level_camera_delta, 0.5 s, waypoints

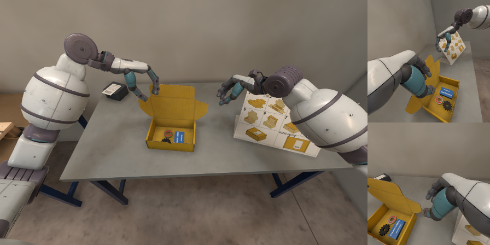R 177 436 524, -57 82 2, 3 0 100, 29, tips 22 33 153, 30 83 154, 6 83 154. L -140 373 475, 30 94 -15, -76 15 -63, 29, tips 22 -33 153, 30 -83 154, 6 -83 155. Base. Head 3 49. Camera 1496, 0 76 65, 100 0 0

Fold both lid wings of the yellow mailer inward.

R487507508499505503501t500499500i500500500m500500500 L402544558478440483501t500500500i500500500m500500499 B500500500
